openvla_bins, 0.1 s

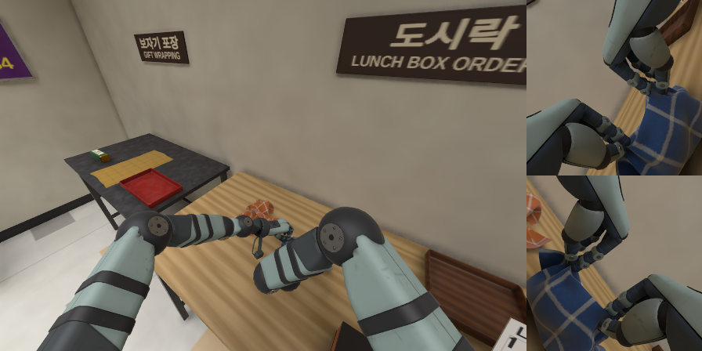R 139 271 657, 25 57 78, 47 -78 42, 0, tips 12 33 104, 17 44 106, 4 48 104, -10 40 102. L 89 235 708, 38 66 65, -86 51 -3, 0, tips 8 -36 103, 18 -40 105, 4 -48 105, -11 -40 103. Base. Camera 695, 0 -83 -56

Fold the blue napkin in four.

120 139 128 124 125 132 0 128 128 128 128 128 128 128 128 128 128 128 128 120 138 127 125 126 132 0 128 128 128 128 128 128 128 128 128 128 128 128 128 128 128
